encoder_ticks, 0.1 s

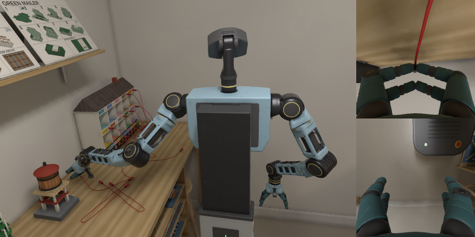R joints -6 32 -44 91 20 -64 -48, 264 -199 658, 0 0 -100, 0 100 0, 112, tips 19 -66 131, 19 66 131, -19 66 131, -19 -66 131. L joints -42 28 71 70 52 -37 -94, 45 830 892, 24 68 -69, -94 34 0, 2, tips 19 8 109, 19 -10 109, -19 -6 108, -19 6 108. Torso joints 790. Base. Camera -1065 -129 1681, 89 28 -36, 27 -96 -8
1974,2417,1544,3082,2272,1320,1499,112,19,-66,131,19,66,131,-19,66,131,-19,-66,131,1565,2364,2857,2843,2636,1629,982,2,19,8,109,19,-10,109,-19,-6,108,-19,6,108,790,0,0,2048

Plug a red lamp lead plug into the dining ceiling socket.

1974,2417,1544,3082,2272,1321,1499,112,19,-66,131,19,66,131,-19,66,131,-19,-66,131,1561,2332,2860,2917,2581,1602,1044,0,19,1,104,19,1,101,-19,2,102,-19,-2,102,790,0,0,2048
